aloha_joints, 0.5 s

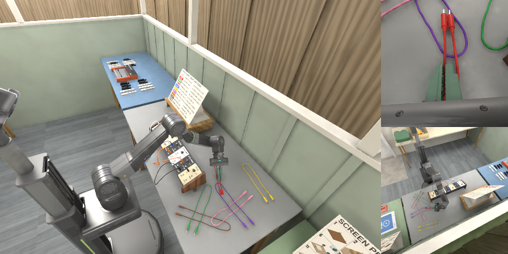R joints -4 70 58 -41 80 -46, 669 -153 16, -27 -67 -69, -93 38 0, 3. Torso joints 461. Base. Camera 164 -660 1012, 37 66 -65, 88 -47 2
[-0.068, 1.215, 1.012, -0.716, 1.397, -0.804, 0.02, 0.461, 0.000, 0.000, 0.000]

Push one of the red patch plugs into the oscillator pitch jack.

[-0.067, 1.179, 1.011, -0.714, 1.422, -0.828, 0.00, 0.461, 0.000, 0.000, 0.000]
